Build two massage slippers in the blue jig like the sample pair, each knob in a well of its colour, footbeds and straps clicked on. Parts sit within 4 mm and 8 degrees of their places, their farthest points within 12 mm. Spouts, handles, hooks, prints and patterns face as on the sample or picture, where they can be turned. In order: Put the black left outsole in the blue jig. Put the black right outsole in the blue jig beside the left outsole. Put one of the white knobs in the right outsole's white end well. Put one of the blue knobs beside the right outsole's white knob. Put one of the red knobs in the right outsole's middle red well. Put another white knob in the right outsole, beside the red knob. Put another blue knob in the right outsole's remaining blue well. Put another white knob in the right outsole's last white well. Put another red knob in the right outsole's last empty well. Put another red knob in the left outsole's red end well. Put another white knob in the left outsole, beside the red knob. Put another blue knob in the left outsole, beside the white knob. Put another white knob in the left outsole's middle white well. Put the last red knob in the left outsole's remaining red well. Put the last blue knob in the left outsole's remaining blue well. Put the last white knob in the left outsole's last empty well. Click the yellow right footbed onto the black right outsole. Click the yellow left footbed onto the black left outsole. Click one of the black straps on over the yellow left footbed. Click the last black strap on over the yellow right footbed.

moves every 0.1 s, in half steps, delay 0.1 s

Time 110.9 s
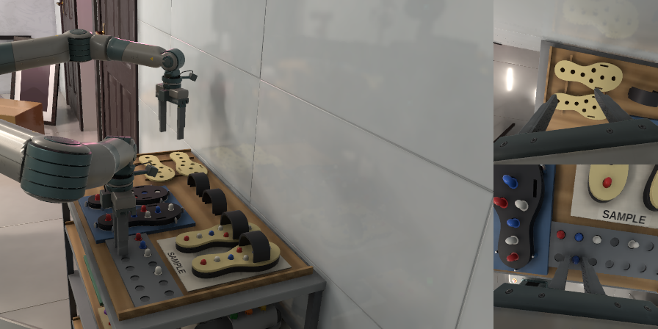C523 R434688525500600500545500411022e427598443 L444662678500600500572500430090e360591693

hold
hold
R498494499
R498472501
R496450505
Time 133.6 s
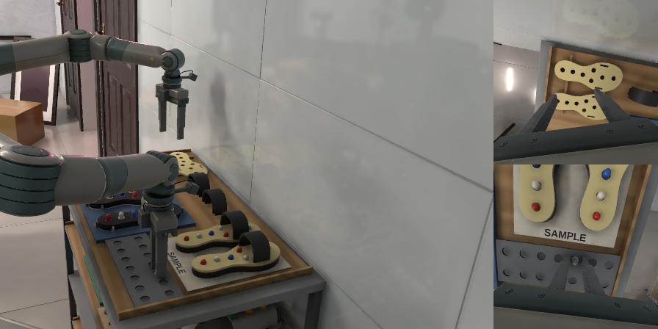C523 R461688504500600500545500411025e418599433 L444662678500600500572500430090e360591693

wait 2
R498494501
R498472501
R496450505
R492436529
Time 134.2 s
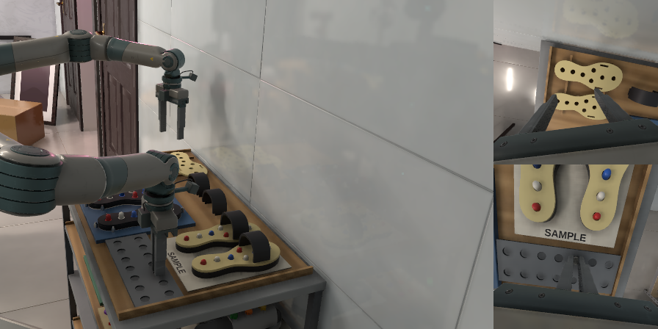C523 R461686504500600500545500411012e417599433 L444662678500600500572500430090e360591693

R487436559e531472536
R483452591e553472561
R480470613e564472576
R475488624e569478592
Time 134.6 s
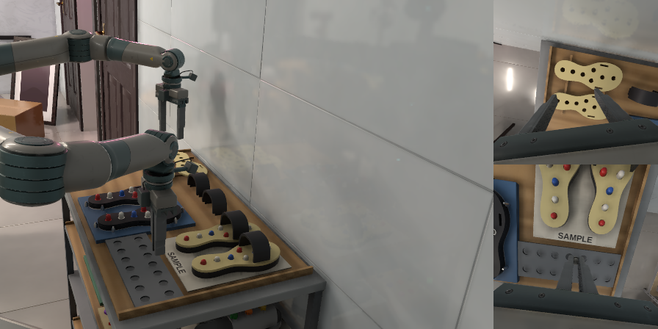C523 R460677512500600500545500411012e421595437 L444662678500600500572500430090e360591693

R475496626e569484603
R476496628e565486608
R476496628e560486611
R474498628
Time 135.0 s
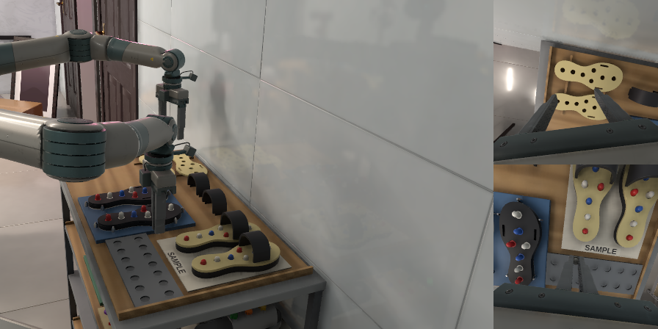C523 R456676534500600499545499411012e433591454 L444662678500600500572500430090e360591693

R474498628
R476498628
R476498628
R477498626e532496623
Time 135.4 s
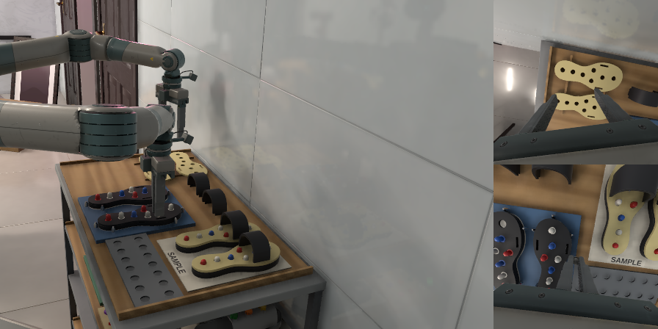C523 R452676557500600499545499411012e442590474 L444662678500600500572500430090e360591693

R477496626e525494625
R477496626
R474498628
R475504626
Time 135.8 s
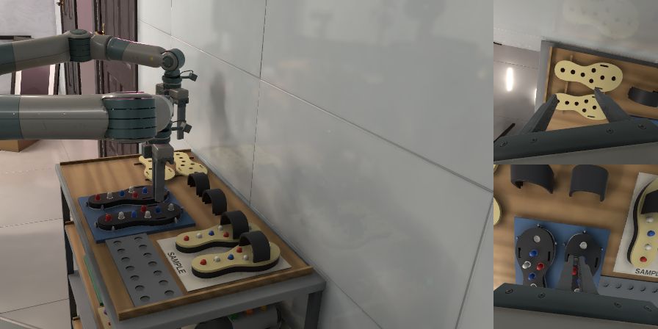C523 R448675582500600500545500411012e448589502 L444662678500600500572500430090e360591693

R476510620
R483524597
R487534569
R492536535e497520541
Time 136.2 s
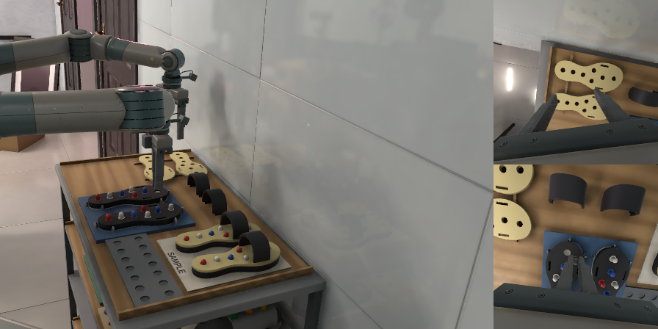C523 R444678602500600499545499411012e447592520 L444662679500600500572500430090e359590693

R496526513
R498514501
hold
hold
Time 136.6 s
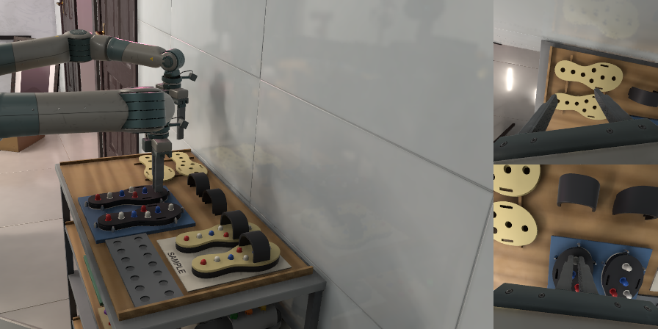C523 R444682605500600500545500411012e447593522 L444662678500600500572500430090e359591693

hold
R499502498
R501498498
R501502498
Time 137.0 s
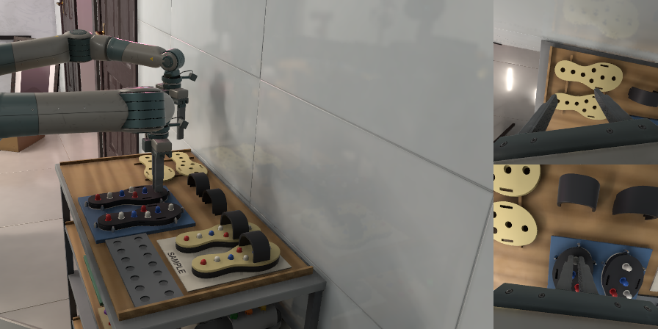C523 R444682605500600500545500411012e447593522 L444662678500600500572500430090e360591693

R499504498
hold
hold
hold
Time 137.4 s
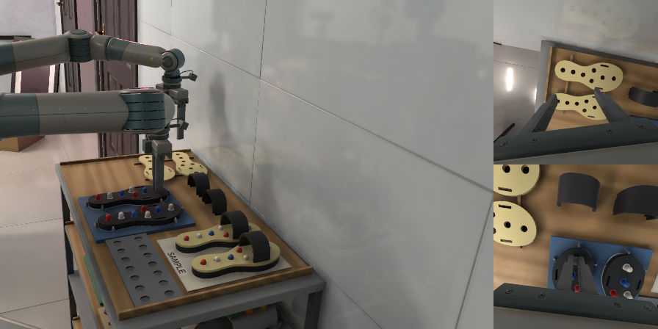C523 R444683605500600500545500411012e447594522 L444662678500600500572500430090e359591693

hold
hold
R499498498
R499498496
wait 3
R498498499500500500540 L502506501500484500496
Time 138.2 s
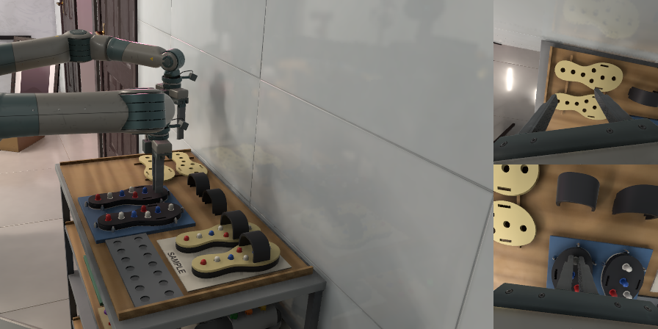C523 R444683605500600500545500411012e447594522 L444662678500600500572500430090e359591693

R499496498500500500540 L508516502500470500500
R499480496500500500540 L512522503500458500500
R504462487500500500515 L512524503500454500500
R516454457 L512524503500452500500
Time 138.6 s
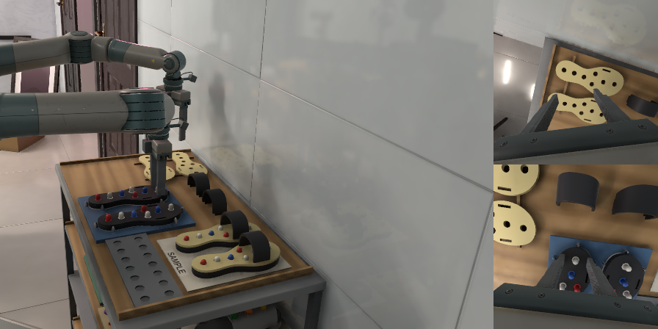C523 R444681604500600500545500411060e447592521 L446665679500600500583500444086e361593692

R528456423 L512524503500454500500
R540464397 L512522501500454500500
R543472383 L512522501501454498500
R546474380e492486388 L512524501501454498500e519512485
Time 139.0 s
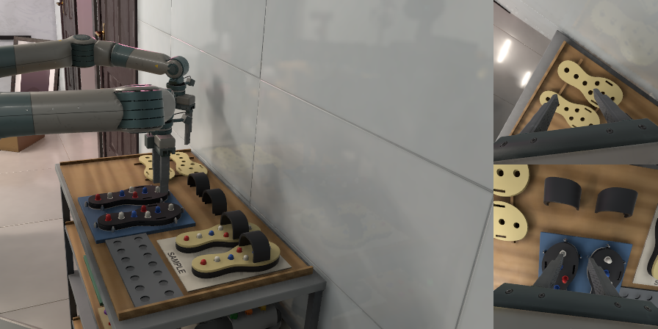C523 R450674591500600500545500411060e448589504 L448670680500600499595500470086e363595690

R545476380 L512524503500454500500
R545476380 L511524505500454500500
R547478378 L511524505500454500500
R547478378 L511524505500454500500
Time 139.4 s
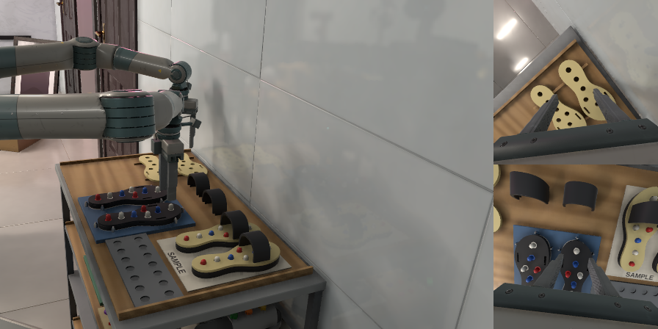C523 R458670570500600501545500411060e445587484 L451674681500600499600500498086e366597687

R546476380e471496404 L512524503500454500500
R545476380 L511524505501454498500
R546474382 L509526505501454498500
R545476380 L507526504501464498500
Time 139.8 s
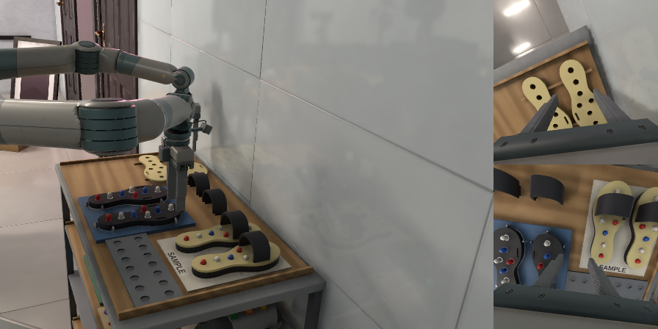C523 R467667549500600501545501411060e439587466 L453679681500600499596500527086e368600685

R545476384 L505526504500474500500
R537480398 L503518503500486500500
R528484423
R515490454e487494480 L498502501
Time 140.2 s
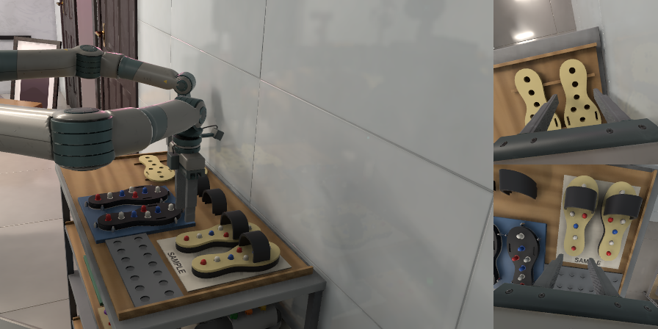C523 R474663531500600501545501411060e434588455 L454683682500600499591500541086e369602683

Re497492497
hold
R498496501
hold
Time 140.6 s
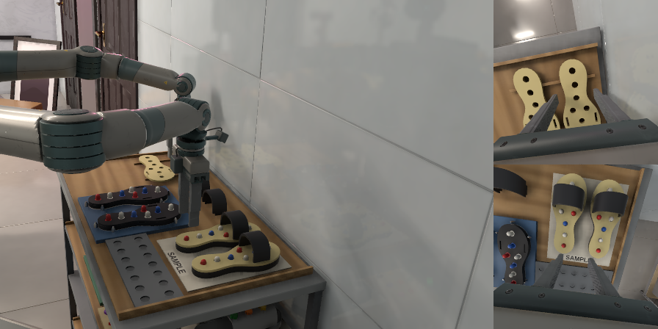C523 R476662525500600500545500411060e432588452 L454684682500600500591500541086e369603683

hold
hold
R497496503
hold
hold
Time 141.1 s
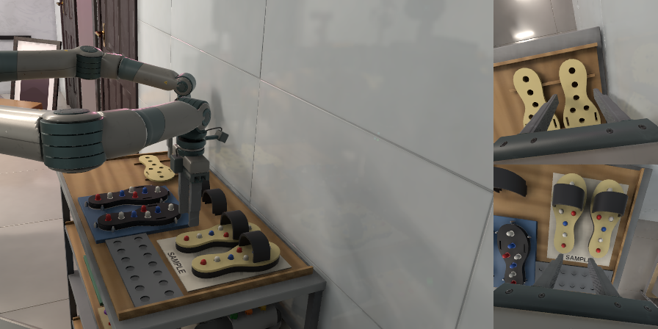C523 R476662525500600500545500411060e432588452 L455683682500600500591500541086e369603683

hold
L496510499
L496522499
L496530499
L498524499
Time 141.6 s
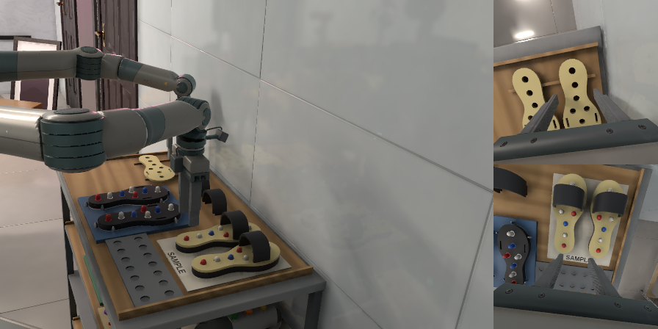C523 R476662525500600500545500411060e432588452 L454686682500600500591500541086e370605683

L498514499
hold
hold
hold
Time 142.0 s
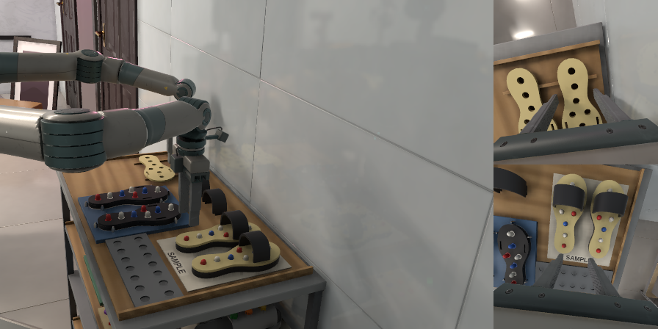C523 R476662525500600500545500411060e432588452 L455689682500600500591500541086e370606683

L496498501500500500460
L496498501500500500460
L496498499500500500460
L498498499500500500490
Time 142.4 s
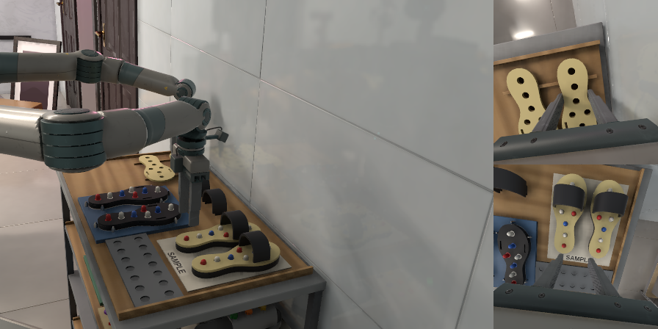C523 R476662525500600500545500411060e432588452 L454689682500600500591500541059e370606683

L498498499500500500490
L498498501500500500490
L496494501
L496476501
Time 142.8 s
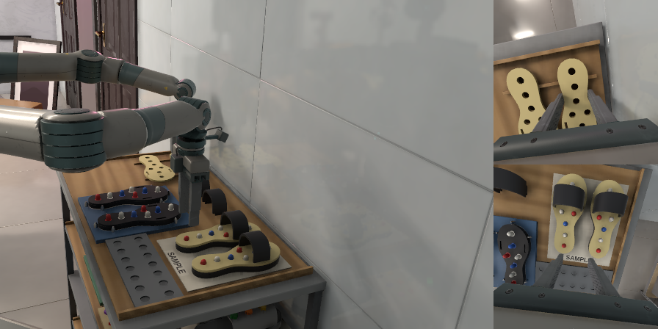C523 R476662525500600500545500411060e432588452 L455689682500600500591500541058e370606682

L496450499
L496420493500496500500
L493404481500490500500
L487416451500476500500
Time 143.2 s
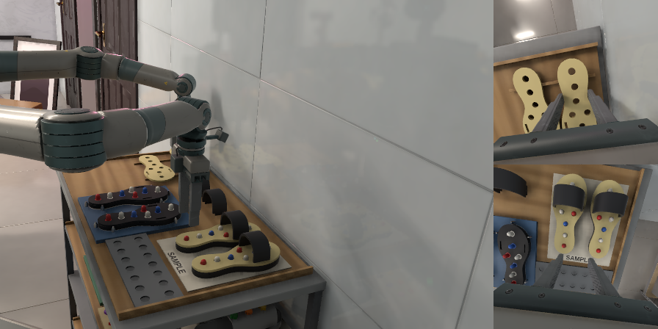C523 R476662525500600500545500411060e432588452 L455682681500600500591500542058e369602683

L482440418500466500500
R498498501 L477468392500458500500
L474484378500456500500e508476488
L473494376498454499500e516482482
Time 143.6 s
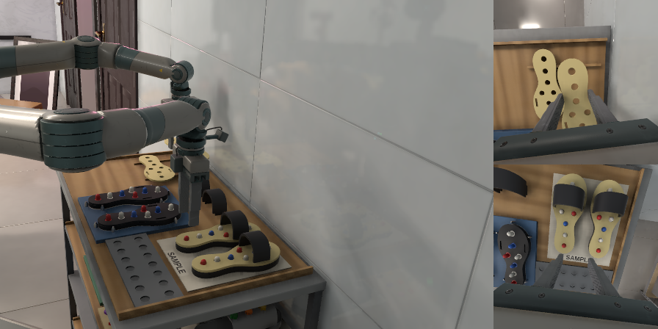C523 R476662525500600500545500411060e432588452 L452670667500600501580499560058e368593684

L473496376498454499500e517486478
L473498376498454501500e521490471
L473498374498454501500e527488462
L473498374498454501500
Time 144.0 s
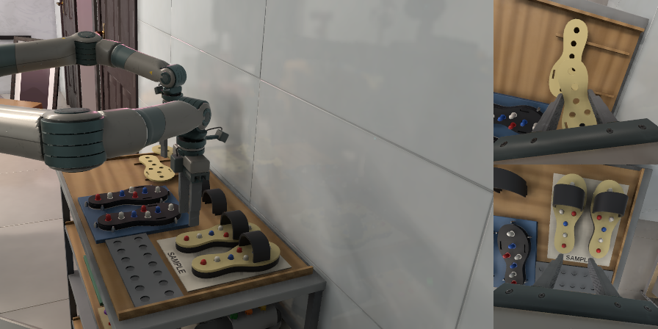C523 R476662525500600500545500411060e432587452 L448670647501600501563499578058e370590681

L473498376498454499500
L473498376500454500500
L473498376500454500500
L473498376500454500500
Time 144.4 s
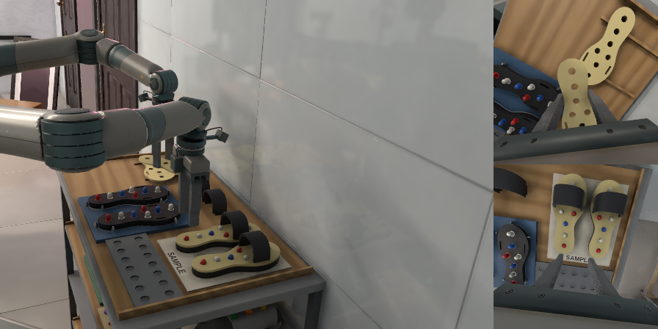C523 R476662525500600500545500411060e432587452 L444670625500600500539500592058e375587674

L475498376498454499500
L475498376498454499500
L473498376498454499500
L473498376498454499500
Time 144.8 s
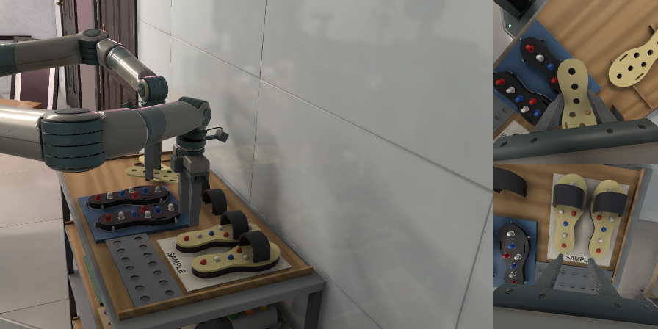C523 R476662525500600500545500411060e432587452 L440670603500600500512500599058e381585663

L473498376500454500500
L475498376500454500500
L475504376500454500500
L476518385498454499500
